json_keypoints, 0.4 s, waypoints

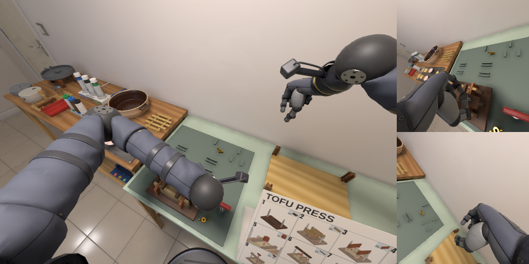R 514 -220 1223, 0 0 -100, 100 0 0, 17, tips 15 24 124, 15 69 125, 6 43 74, -10 40 66, -22 39 60. L 365 29 999, 1 0 -100, -92 -38 -1, 10, tips 18 -29 107, 18 -63 109, 6 -44 65, -10 -42 57, -22 -41 52. Base. Camera 130 8 1515, 69 7 -72, 10 -99 0
{"right": {"points": [513.8, -220.5, 1342.6, 495.5, -220.4, 1222.6, 532.0, -220.5, 1222.5], "thumb": [15.0, 24.5, 124.2], "index": [15.0, 68.6, 125.5], "middle": [6.5, 43.4, 74.3], "ring": [-9.7, 40.1, 65.9], "little": [-21.6, 39.2, 60.0]}, "left": {"points": [363.7, 29.2, 1119.2, 350.7, 23.6, 999.1, 378.4, 35.0, 999.3], "thumb": [17.9, -28.8, 107.0], "index": [18.2, -63.2, 108.6], "middle": [6.3, -44.2, 64.7], "ring": [-9.7, -42.5, 57.0], "little": [-21.6, -40.8, 52.3]}, "base": [0.0, 0.0, 0.000]}

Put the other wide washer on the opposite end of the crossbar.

{"right": {"points": [513.8, -220.1, 1342.7, 495.7, -220.1, 1222.7, 531.9, -220.1, 1222.7], "thumb": [15.3, 24.6, 123.9], "index": [15.5, 69.3, 125.2], "middle": [6.6, 43.4, 74.8], "ring": [-10.4, 40.2, 65.7], "little": [-21.4, 39.2, 60.1]}, "left": {"points": [363.9, 30.3, 1108.2, 355.4, 26.5, 988.2, 373.9, 34.1, 988.3], "thumb": [17.6, -32.5, 104.8], "index": [18.9, -57.7, 105.3], "middle": [6.3, -44.2, 64.6], "ring": [-9.8, -41.9, 57.2], "little": [-21.1, -40.4, 52.8]}, "base": [0.1, 0.0, 0.000]}
